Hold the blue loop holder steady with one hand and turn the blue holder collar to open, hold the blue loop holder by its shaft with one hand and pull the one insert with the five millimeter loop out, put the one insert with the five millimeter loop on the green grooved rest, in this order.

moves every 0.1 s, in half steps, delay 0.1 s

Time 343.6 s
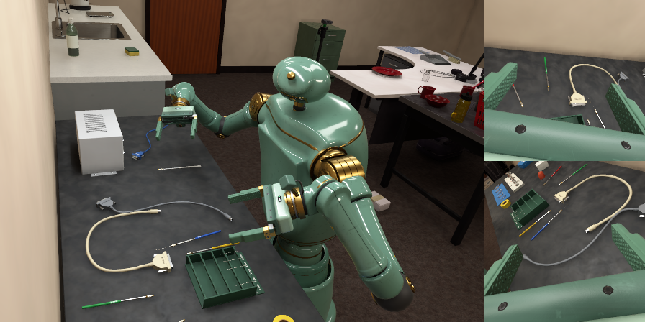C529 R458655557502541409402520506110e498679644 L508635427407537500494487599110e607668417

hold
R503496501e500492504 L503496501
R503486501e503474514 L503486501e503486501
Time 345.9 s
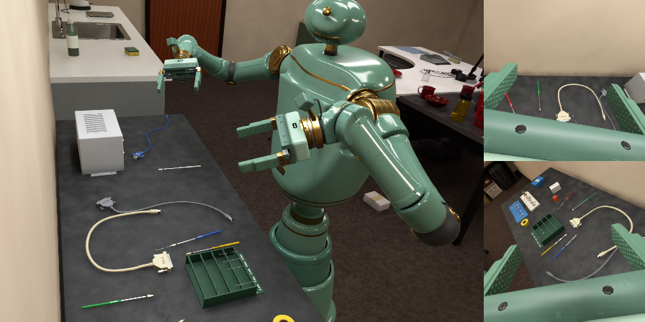C529 R458610557502541409402519506110e502619654 L508590427407537499494487599110e615615416

R500470500e507452505 L500470500e507462505
R500482500e503464505 L500482500e506476503
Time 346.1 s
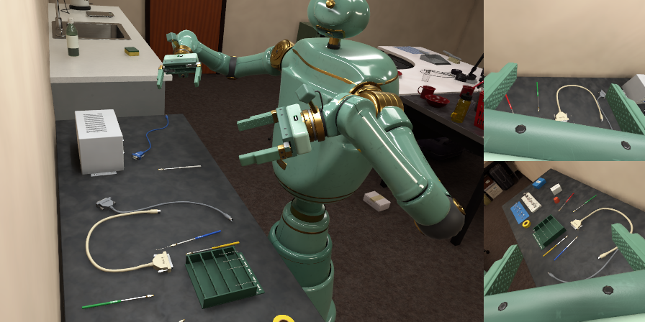C529 R458606557502541409402519506110e503614654 L508587427407537499494487599110e615611417

R500494500e500480504
hold
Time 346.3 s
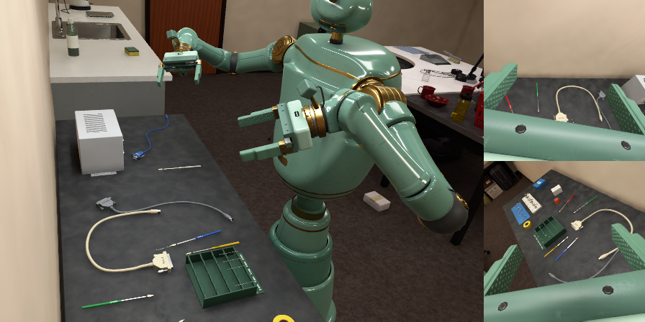C529 R458606557502541409402519506110e503612655 L508586427407537500494487599110e616610417

hold
hold
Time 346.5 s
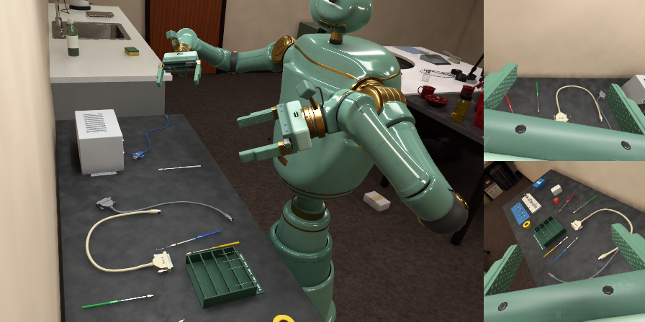C529 R458606557502541409402519506110e503612655 L508586427407537499494487599110e616610417

hold
L500500500
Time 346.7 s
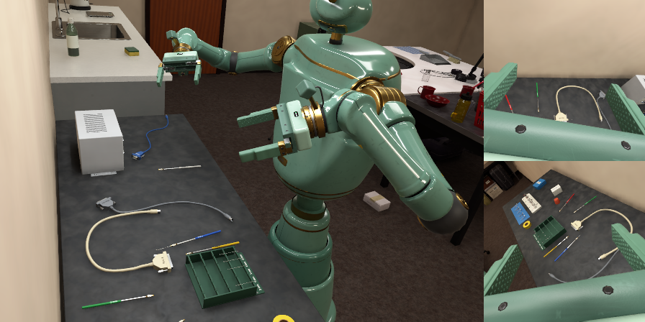C529 R458606557502541409402519506110e503612655 L508586427407537499494487599110e616610417

L499512498504500495500
L495536496515502485500e493502499
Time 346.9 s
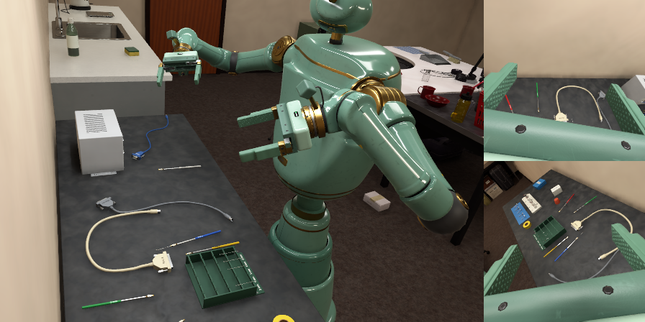C529 R458606557502541409402519506110e503612655 L508587427408538500494486599110e616610417

L495568496527504471500e486506499
L497598499539508458500e481510499
